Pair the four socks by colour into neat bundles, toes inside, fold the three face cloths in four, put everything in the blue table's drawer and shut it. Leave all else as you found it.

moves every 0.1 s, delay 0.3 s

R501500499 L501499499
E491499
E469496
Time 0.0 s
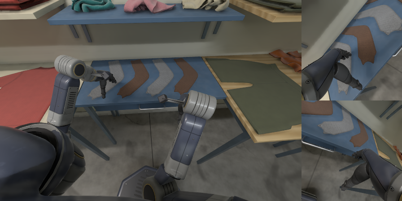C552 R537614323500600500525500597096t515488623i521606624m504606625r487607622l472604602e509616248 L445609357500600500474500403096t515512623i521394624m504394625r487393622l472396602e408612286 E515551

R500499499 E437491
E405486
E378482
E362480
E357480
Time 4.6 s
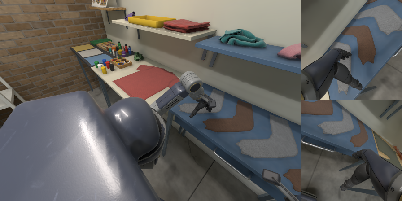C542 R595618260500600500591500541096t515488623i521606624m504606625r487607622l472604602e519620234 L563613352500600500409500459096t515512623i521394624m504394625r487393622l472396602e485616336 E566542

E384487
E411490
E446494
hold
hold
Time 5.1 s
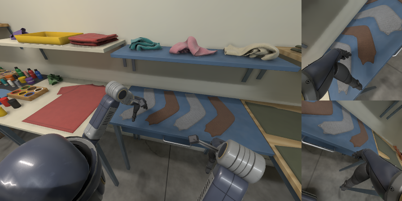C538 R558619309500600500548500588096t515488623i521606624m504606625r487607622l472604602e513621244 L477614364500600500452500412096t515512623i521394624m504394625r487393622l472396602e424617304 E529537

hold
hold
hold
hold
hold
R501497499e500497500 L500496499e500497500
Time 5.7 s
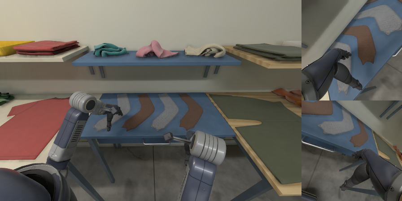C536 R542620319500600500531500595096t515488623i521606624m504606625r487607622l472604602e510622245 L452615357500600500469500405096t515512623i521394624m504394625r487393622l472396602e411618288 E518536

R501491499e500492500 L500491499e500492500
R501485499e500486500 L500485499e500486500
R500480498e500481500 L501480498e500481500
R500476498e499478502 L501475498e499478502
R501475499e498477503 L501474499e499477503
R501477499e499478503 L500476500e500478502
R500479499e500479501 L500478499e500479501
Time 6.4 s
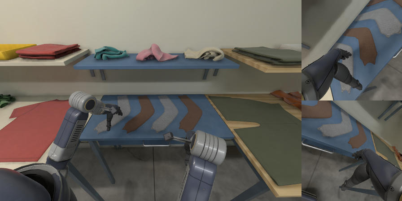C536 R542619318500600500531500595096t515488623i521606624m504606625r487607622l472604602e509620246 L452615357500600500469500405096t515512623i521394624m504394625r487393622l472396602e411616288 E518536

R500479499e500480500 L501479499e500480500
R501479499e500479500 L501479499e500480500
R501479499e500479500 L501479499e500480500
R501479499e500479500 L501479498e500480500
R500479499e500479500 L501479498e500480500
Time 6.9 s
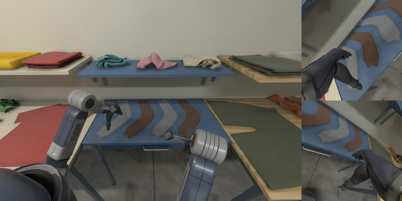C536 R542618318500600500531500595096t515488623i521606624m504606625r487607622l472604602e509620247 L452613357500600500469500405096t515512623i521394624m504394625r487393622l472396602e411615289 E518536

R500480499e500480500 L500479499e500480500
R501480499e500480500 L500479499e500480500
R501480498e500480500 L501479499e500480500
R501480498e500480500 L501480499e500480500
R501480499e500481500 L501480499e500481500
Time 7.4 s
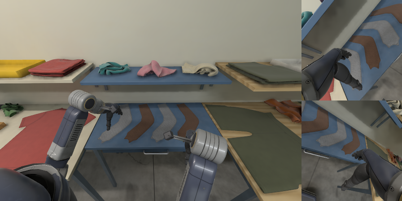C536 R542618319500600500531500595096t515488623i521606624m504606625r487607622l472604602e509621247 L452613357500600500469500405096t515512623i521394624m504394625r487393622l472396602e411617289 E518536

R500481499e501481500 L500480498e500481499
R500483499e501482498 L501482498e501482498
R501486499e502484496 L501486499e502485496
R501492498e502491497 L500492499e501491497
hold
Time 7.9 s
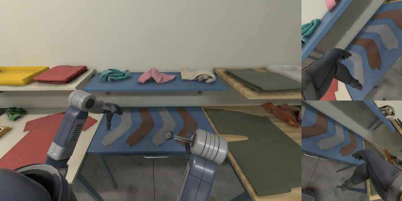C536 R542618318500600500531500595096t515488623i521606624m504606625r487607622l472604602e509621246 L452613357500600500469500405096t515512623i521394624m504394625r487393622l472396602e411617289 E518536

hold
L501498499
hold
hold
E506499
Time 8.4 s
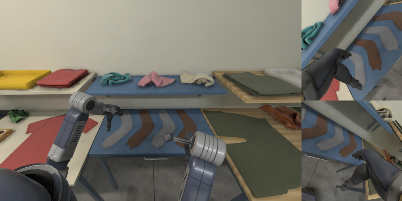C536 R542620318500600500531500595096t515488623i521606624m504606625r487607622l472604602e510622245 L452615357500600500469500405096t515512623i521394624m504394625r487393622l472396602e411618288 E518536

E527497
E558494
E592490
E619488
E634486
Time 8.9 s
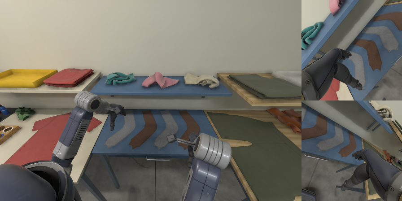C536 R547620316500600500536500593096t515488623i521606624m504606625r487607622l472604602e511622245 L460615360500600500463500407096t515512623i521394624m504394625r487393622l472396602e415618294 E522536

E635486
E621487
E596490
E560494
hold
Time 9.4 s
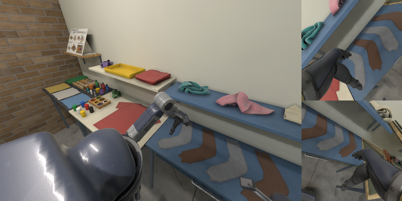C532 R591621269500600500586500551096t515488623i521606624m504606625r487607622l472604602e519624235 L549616357500600500414500449096t515512623i521394624m504394625r487393622l472396602e473619332 E559532

hold
hold
hold
hold
hold
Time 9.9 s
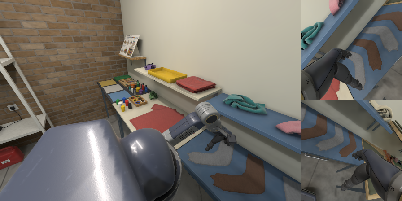C530 R599622243500600500596500526096t515488623i521606624m504606625r487607622l472604602e520624230 L582617339500600500403500474096t515512623i521394624m504394625r487393622l472396602e502620336 E575530

hold
E488504
E462513
E428525
E396536
E374544
E364548
E369546
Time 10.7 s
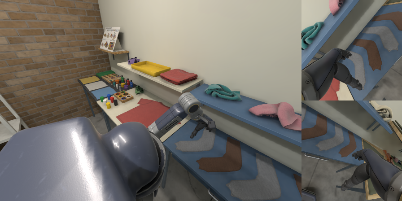C534 R594621261500600500590500544096t515488623i521606624m504606625r487607622l472604602e519623234 L559616353500600500410500456096t515512623i521394624m504394625r487393622l472396602e481619334 E564534

E387540
E418529
E453517
hold
hold
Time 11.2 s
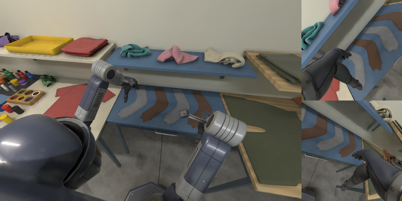C548 R552616315500600500541500591096t515488623i521606624m504606625r487607622l472604602e511618246 L467611364500600500458500409096t515512623i521394624m504394625r487393622l472396602e419614300 E525548

hold
hold
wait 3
R501499500
R502497502501500500500
R504495504503500499500
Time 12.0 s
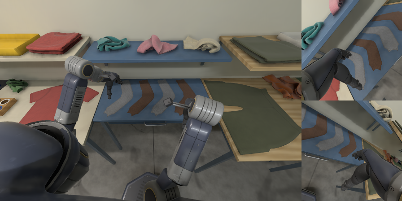C550 R542615320500600500531500595096t515488623i521606624m504606625r487607622l472604602e510617247 L452610360500600500469500405096t515512623i521394624m504394625r487393622l472396602e411613291 E518550

R506494506504500499500e507503505
R508492507504500498500e510504508
R510490509505501498500e509503509
R511488512506501497500e510503510
R513487513507500497500e513504511
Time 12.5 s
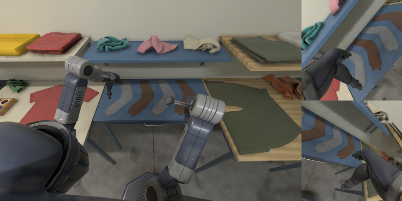C550 R544613323502600504531496595096t515488623i521606624m504606625r487607622l472604602e511617249 L452610360500600500469500405096t515512623i521394624m504394625r487393622l472396602e411613291 E518550

R514486513508500496500e515505512
R515485514508500495500e517505512
R516484515508500495500e519505513
R517483515509500495500e521505512
R518484515509499494500e523506511
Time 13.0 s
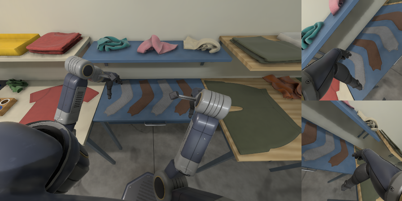C550 R551605331508598516531482593096t515488623i521606624m504606625r487607622l472604602e517619255 L452610360500600500469500405096t515512623i521394624m504394625r487393622l472396602e411613291 E518550

R518484514508499493500e526506510
R519485513507499493500e528506509
R519487513507498493500e529506507
R519489512507498493500e530506505
R518492511506498493500e531507503
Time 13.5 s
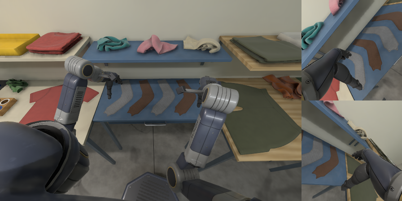C550 R561597341520593531527465590096t515488623i521606624m504606625r487607622l472604602e529622262 L452610360500600500469500405096t515512623i521394624m504394625r487393622l472396602e411613291 E518550

R518495510505498493500e532506500
R518498509504497493500e532506497
R517503507503497493500e532506494
R517507506502497494500e531506492
R517511505500497495500e530505489
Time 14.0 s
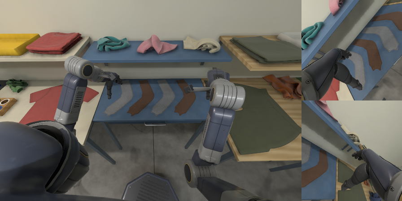C550 R571592348531586541517453587096t515488623i521606624m504606625r487607622l472604602e546625264 L452610360500600500469500405096t515512623i521394624m504394625r487393622l472396602e411613290 E518550

R517514503499497496500e529504487
R517517500499497497500e528504484
R517520498498498498500e526504482
R518523496497499499500e523503482
R519525493496499500500e521503481
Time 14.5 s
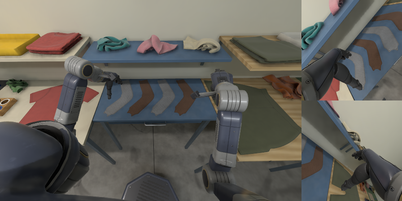C550 R580598352537582543507451587096t515488623i521606624m504606625r487607622l472604602e563628259 L452610360500600500469500405096t515512623i521394624m504394625r487393622l472396602e411613290 E518550

R518526491496499500500e519503480
R517526490496499501500e517502479
R517527488496500502500e514501479
R516528486495501503500e512501478
R514529485495501504500e510501479
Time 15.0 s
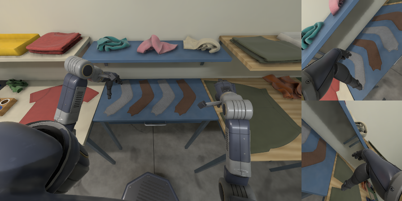C550 R590611349537584539504457590096t515488623i521606624m504606625r487607622l472604602e575630248 L452610360500600500469500405096t515512623i521394624m504394625r487393622l472396602e411613291 E518550

R512528485496501505500e508501479
R510528485496501506500e506501480
R508527484496501506500e504501481
R506526484496501506500e502501482
R505524484497501506500e501500483
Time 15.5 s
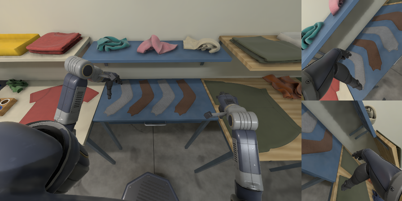C550 R597628342531590531508465593096t515488623i521606624m504606625r487607622l472604602e581631236 L452610360500600500469500405096t515512623i521394624m504394625r487393622l472396602e411613291 E518550

R504522485497501506500e500500484
R502520486497502506500e500500486
R501519487498502507500e499500487
R500517487498502506500e498500488
R499515488498502506500e498500489
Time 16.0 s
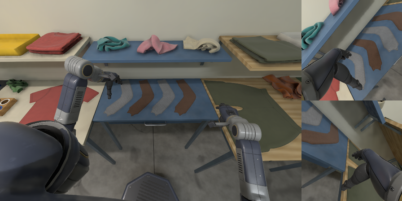C550 R600642333521595524514473595096t515488623i521606624m504606625r487607622l472604602e581631226 L452610360500600500469500405096t515512623i521394624m504394625r487393622l472396602e411613291 E518550

R499513490499501506500e498500491
R499511491499501505500e498500492
R499509492499501504500e498500493
R498508493500501503500e498500494
R498506495500501503500e499500496
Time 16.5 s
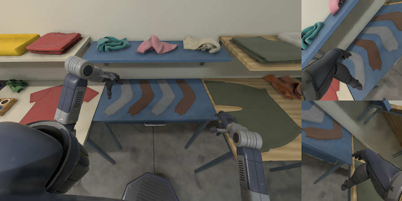C550 R599651327511597521520477595096t515488623i521606624m504606625r487607622l472604602e579632219 L452610360500600500469500405096t515512623i521394624m504394625r487393622l472396602e411613291 E518550

R499504496500501503500e500500498
R499503496e500500498
R499502497
hold
hold
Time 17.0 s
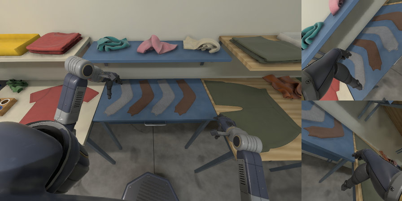C550 R598654325505598520523479595096t515488623i521606624m504606625r487607622l472604602e578632216 L452610360500600500469500405096t515512623i521394624m504394625r487393622l472396602e411613291 E518550

hold
hold
R501499499500500501500
R501499498
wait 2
L504502495500501500500t500498501i500502501m500502500r500503500l500502501
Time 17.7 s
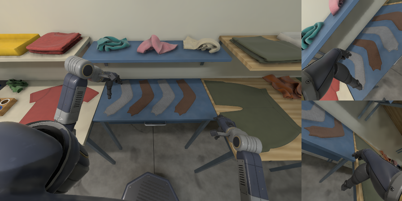C550 R598655325505598520523479595096t515488623i521606624m504606625r487607622l472604602e578632215 L452610360500600500469500405096t515512623i521394624m504394625r487393622l472396602e411613291 E518550

L508505491500503500500t500490501i500510501m500511500r500511500l500508504
L515509484500505500500t500489501i500511501m500512500r500512500l500508504
L523513477500507500500t500486500i500512500m500512500r500512500
L529517471500508500500t500488500i500511500m500512500r500512500l501505503
L532519468500509500500t500487500i500512500m500512500r500512500l501512503
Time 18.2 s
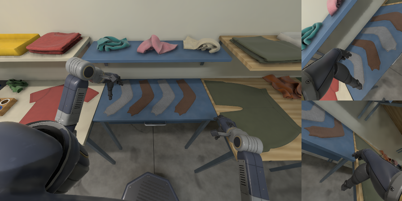C550 R598655324505598520523479595096t515488623i521606624m504606625r487607622l472604602e578632215 L454611358500600500467500406096t515509624i521398625m504397625r488397622l472398604e412614290 E518550

L533520467500510500500t500487500i500512500m500512500r500512500l501509503e517519477
L533521467500510500500t500494500i500505500m500505500r500505500l500512501e518518476
L533521467500510500500t500497500i500505500m500505500r500505500e522518474
L533521467500510500500t500502500i500501500m500501500r500503500e526518471
L533521467500510500500t500492499i500506499m500503499
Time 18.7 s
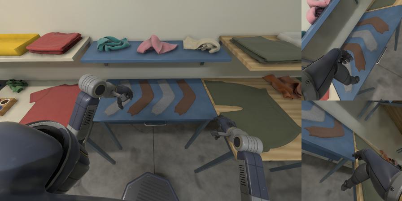C550 R598655324505598520523479595096t515488623i521606624m504606625r487607622l472604602e578632215 L470621343500600500452500412056t515488624i521418626m504417625r488417622l473415610e420624280 E518550

L532520468500510500500t500498500i500502500m500502500e535515463
L528516473500509500500t500490499i500505499m500503499e516506472
L524513477500508499500t500501500i500499500m500501500e486496490
L521514477500507500500e466489504
L525517473499508500500m500500501e460485515
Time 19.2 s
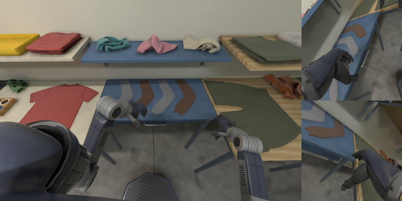C550 R598655324505598520523479595096t515488623i521606624m504606625r487607622l472604602e578632215 L488633325500600500436500423044t515482624i521424625m504422625r488422622l473420609e436634262 E518550

L530519469499510499500e465483524
L530519470500509499500e481489520
L526516474500508499500
L518511481500506500500
L511506488500503500500
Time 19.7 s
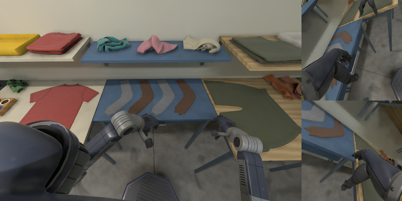C550 R598655324505598520523479595096t515488623i521606624m504606625r487607622l472604602e578632215 L503642311500600500425500434044t515482624i521424625m504423625r488422622l473420609e422628265 E518550

L505503494
hold
hold
hold
hold
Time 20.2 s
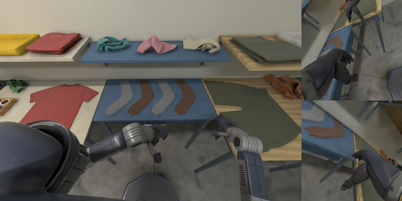C550 R598655324505598520523479595096t515488623i521606624m504606625r487607622l472604602e577632215 L511647303500600500420500441044t515483624i521423625m504423626r488422622l473420609e421628269 E518550

L500499499500501500500
B505503506
B515509517
B526517529
B535523540
L497502505 B542529550
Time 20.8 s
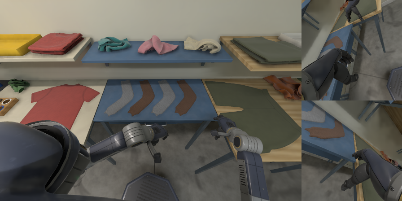C550 R598655325504598521523479595096t515488623i521606624m504606625r487607622l472604602e577632216 L511647303500600501419500441044t515483624i521423625m504423626r488422622l473420609e421628270 E518550

B547533556
B550534559
B550534560
B548534558
B544531553
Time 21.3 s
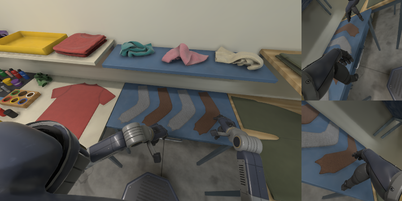C550 R597655325504598520523479595096t515488623i521606624m504606625r487607622l472604602e577632216 L511647303500600500419500441044t515483624i521423625m504423626r488422622l473420609e420627269 E518550

B538526545
B530519535
B520513524
B509506511
hold
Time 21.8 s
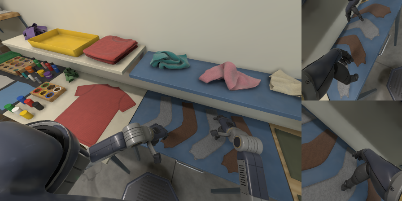C551 R598655324505598520523480595096t515488623i521606624m504606625r487607622l472604602e578632211 L512647302500600500419500441044t515483624i521423625m504423626r488422622l473420609e422627266 E518550

hold
hold
hold
hold
hold
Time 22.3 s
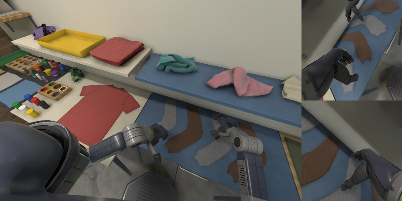C550 R598654324505598521523479595096t515488623i521606624m504606625r487607622l472604602e577632216 L511647302500600500419500441044t515483624i521423625m504423626r488422622l473420609e421627269 E518550

hold
hold
hold
E499500
E486504
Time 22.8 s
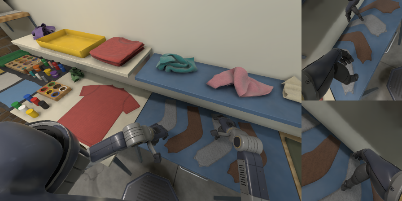C550 R598655324505598520523479595096t515488623i521606624m504606625r487607622l472604602e578632215 L511647303500600500419500441044t515483624i521423625m504423626r488422622l473420609e421628269 E518550

E459511
E429520
E409526
E410526
E432520
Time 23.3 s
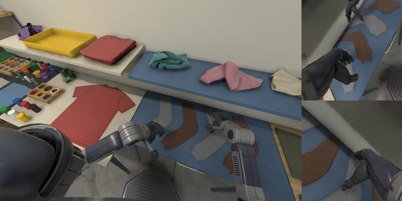C552 R588654334503598521514479597096t515488623i521606624m504606625r487607622l472604602e579631223 L504647304500600500425500434044t515483624i521423625m504423626r488422622l473420609e418627261 E512552

hold
hold
hold
hold
hold
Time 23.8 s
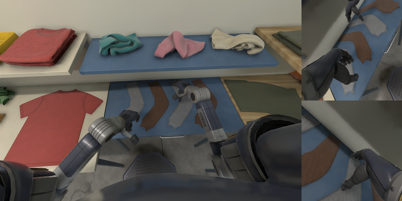C558 R544652360495598520477479595096t515488623i521606624m504606625r487607622l472604602e576629254 L477645301500600500455500411044t515483624i521423625m504423626r488422622l473420609e413625230 E491558

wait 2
R501500502t500508501i500492501m500492500r500492500l500494503 L506500500
R502500505499500500500t500512501i500488501m500488500r500488500l500491505 L513500502500501500500
R504500510497500499500t500511501i500487501m500488500r500488500 L524500504500502500500
R506500516496500499500t500512500i500489500m500488500r500488500l501494503 L535501506500502500500
R506501519496500499500t500512500i500489500m500488500r500488500l501492503 L544503508500503500500
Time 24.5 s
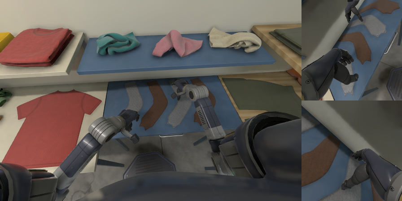C558 R543652362495598520476479595094t515492624i521601625m504602625r488602622l472601604e576629255 L479645301500600500456500410044t515483624i521423625m504423626r488422622l473420609e414626229 E490558

R506501520496500499500t500512500i500489500m500488500r500488500l501490502 L548504509500504500500
R506501520496499499500t500511500i500490500m500489500r500489500l500489501 L548506509501504500500
R505502519496499499500t500510500i500496500m500498500r500495500l500493500 L547507510501503500500e563498493
R504503518497500498500t500501500i500498500m500497500r500498500l500498500 L546508511501503500500e554494498
R503503517497500498500t500500499i500498500r500498500l500497500 L545509513501504499500e547491501
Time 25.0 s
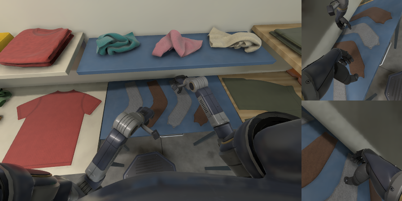C558 R546653370496599512476487596059t515509624i521584626m504584625r488584622l473589609e585624269 L497646305500600499451499413044t515483624i521423625m504423626r488422622l473420609e441633232 E490558

R502505516496499499500t501513498i500490499m500493499 L544512512501504499500e540490502
R502507514497499499500t500502500i500498500m500498500 L542514512501504499500e537488502
R502508512498499499500t500510499i500495499m500497499 L536517511501503500500e533487501
R501509509498499499500t499494501i500504500m500501500 L530519510501502500500
R500507505498499499500 L521515507501502499500
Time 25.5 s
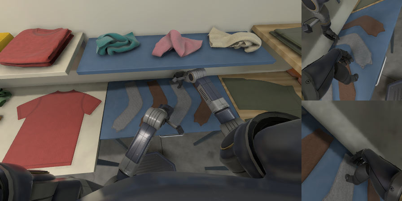C558 R548656381499600504474496596038t516521623i521573625m504576625r488577622l473580609e588616282 L526652312500600499444499417044t515483624i521423625m504423626r488422622l473420609e470630230 E490558

R500504503 L511509504
R499501501500500500500 L503504501
hold
hold
L499500499
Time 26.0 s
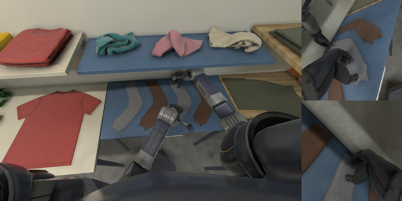C558 R549660385500600500472500596043t515518624i521576625m504576625r488577622l473579609e588613288 L538660317500600500441500419044t515483624i521423625m504423626r488422622l473420609e482625231 E490558

hold
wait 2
R498498499 L498500498
hold
L499499499
hold
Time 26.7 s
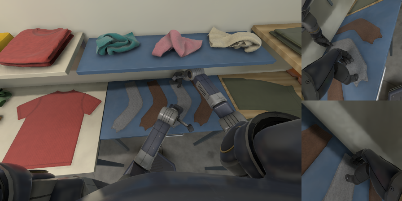C558 R549660385500600500473500596044t515517624i521576625m504576625r488577622l473579609e588613288 L538660317500600500441500419044t515483624i521423625m504423626r488422622l473420609e482625231 E490558

hold
R499500499
R499501498 L499500499
hold
R499500499 L499501499
hold
R500501499
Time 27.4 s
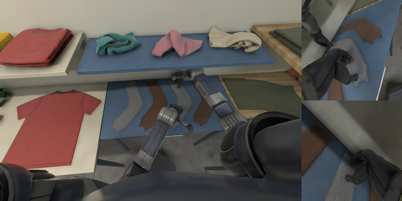C558 R548660385500600500473500596044t515517624i521576625m504576625r488577622l473579609e587613288 L538660317500600500441500419044t515483624i521423625m504423626r488422622l473420609e482625231 E490558

R500501499
hold
R499500499 L499500499
hold
R499500499
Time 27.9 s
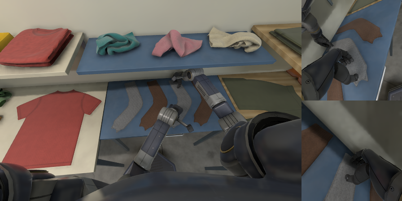C558 R548661385500600500473500596044t515517624i521576625m504576625r488577622l473579609e587614288 L538661317500600500441500419044t515483624i521423625m504423626r488422622l473420609e482625231 E490558

R499500499 L500500499
L500501499
R499500499
hold
R500500499 L499500499
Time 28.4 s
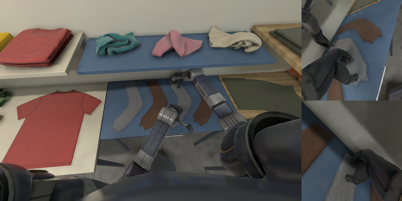C558 R548662385500600500473500596044t515517624i521576625m504576625r488577622l473579609e587614288 L538661317500600500441500419044t515483624i521423625m504423626r488422622l473420609e482625231 E490558

R500500499
hold
R499500499 L499500499
R499501499 L499501499
hold
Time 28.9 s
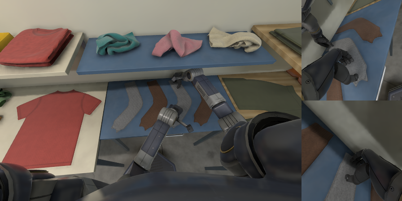C558 R548662385500600500473500596044t515517624i521576625m504576625r488577622l473579609e587614288 L538661317500600500441500419044t515483624i521423625m504423626r488422622l473420609e482625231 E490558

hold
R499500499
L500501498
hold
L499500499
hold
